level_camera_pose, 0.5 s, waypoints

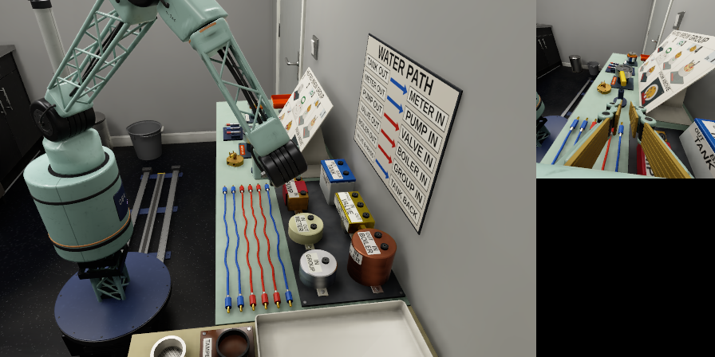R -1 585 987, -10 50 86, 99 0 11, 20. Camera 701, 0 55 84, 100 0 0
R500646497490550586599500511020

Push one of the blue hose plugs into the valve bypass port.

R500659497492550586600500509020
